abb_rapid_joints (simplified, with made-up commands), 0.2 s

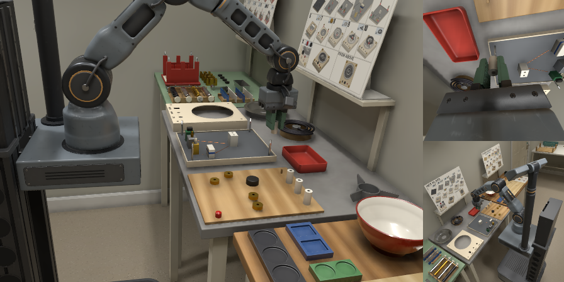R joints 0 35 91 0 53 85, 562 0 125, 0 0 -100, -100 -9 0, 17. Torso joints 547. Base. Camera 178 -964 501, 19 90 -40, 98 -19 5
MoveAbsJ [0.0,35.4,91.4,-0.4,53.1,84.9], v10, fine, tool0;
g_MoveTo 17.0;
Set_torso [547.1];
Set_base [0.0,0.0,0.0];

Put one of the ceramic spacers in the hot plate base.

MoveAbsJ [-6.1,35.3,91.3,-0.1,53.4,81.8], v300, fine, tool0;
g_MoveTo 0.4;
Set_base [0.1,0.0,0.0];
